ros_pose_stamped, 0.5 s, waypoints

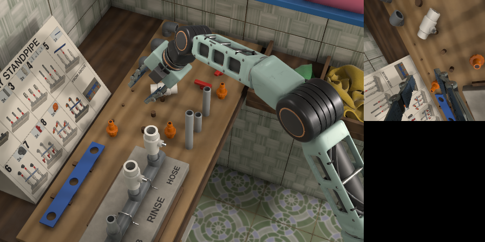R 755 -86 151, 52 12 -85, -85 -6 -53, 50. Base. Camera 83 552 1156, 40 -48 -78, -77 -64 0
pose: {position: {x: 0.7552, y: -0.0863, z: 0.1510}, orientation: {x: -0.712, y: 0.645, z: -0.157, w: 0.229}}
gripper: {position: 0.0502}
base: {forward: 0.0000, left: 0.0000, turn_left: 0.000}

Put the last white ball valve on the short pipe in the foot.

pose: {position: {x: 0.7907, y: -0.1521, z: 0.1034}, orientation: {x: -0.540, y: 0.770, z: 0.001, w: 0.340}}
base: {forward: -0.0001, left: 0.0000, turn_left: 0.000}
